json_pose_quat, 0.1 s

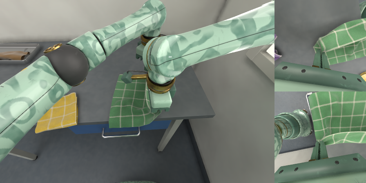R 373 -58 959, 1 1 -100, 100 6 1, 3. L 581 -47 955, 1 1 -100, -80 60 0, 2. Base. Head 0 52. Camera 159 -1 1323, 62 0 -79, 0 -100 0
{"right": {"position": [0.373, -0.058, 0.959], "rotation": [0.000, -0.685, -0.728, -0.005], "gripper": 0.003}, "left": {"position": [0.581, -0.047, 0.955], "rotation": [0.007, -0.449, 0.894, 0.001], "gripper": 0.002}, "base": [0.000, 0.000, 0.000], "head": [-0.002, 0.908]}

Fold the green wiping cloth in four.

{"right": {"position": [0.379, -0.028, 0.966], "rotation": [0.000, -0.695, -0.719, -0.004], "gripper": 0.006}, "left": {"position": [0.587, -0.024, 0.962], "rotation": [0.006, -0.436, 0.900, 0.001], "gripper": 0.000}, "head": [-0.001, 0.908]}
